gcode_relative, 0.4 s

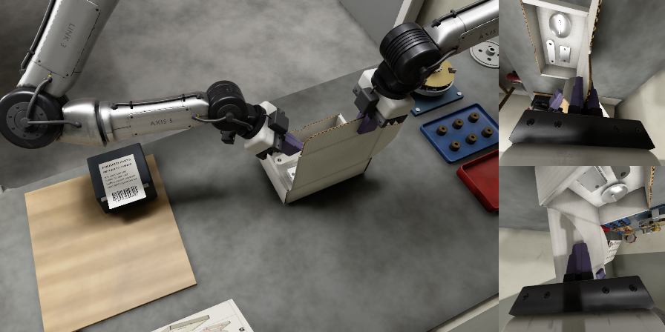R 324 -80 157, 41 65 -64, -85 53 0, 0. L 374 47 225, 0 -18 -98, 100 -2 0, 2. Base. Camera 715 -378 866, -46 24 -85, 43 90 2

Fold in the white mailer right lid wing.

T1 G91 G1 X-7.9 Y-24.5 Z0.3 A-0.2 B0.0 C11.4 S0.0
T2 G91 G1 X0.0 Y0.0 Z0.0 A0.0 B0.0 C0.0 S0.1
